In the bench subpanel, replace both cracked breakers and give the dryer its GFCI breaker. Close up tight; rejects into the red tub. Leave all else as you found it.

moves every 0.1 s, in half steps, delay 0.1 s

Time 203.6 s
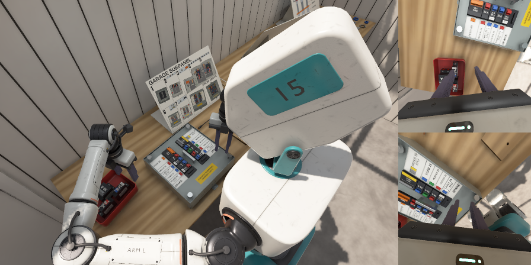C553 R523705384491597476595501469034e589628439 L428694349500600500593500463062e433630274

R543508506488544503500
R530510502493532504500
R516512499494520502500
R508512500498508501500
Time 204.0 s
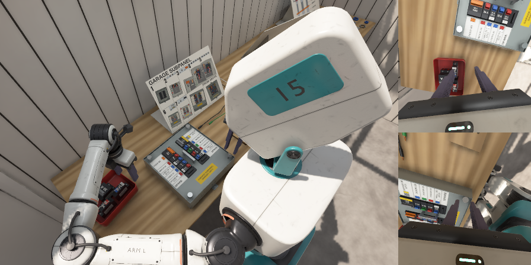C553 R531706385480594473582501443034e611632438 L428694349500600500593500463062e433630274

R502508499500502500500
hold
hold
hold
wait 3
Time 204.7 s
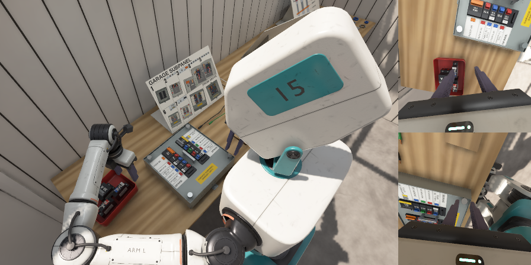C553 R532708385479594472580500440034e613633437 L428694349500600500593500463062e433630274

hold
R500502500
R498504499
R497508497
R497512497
R497514497
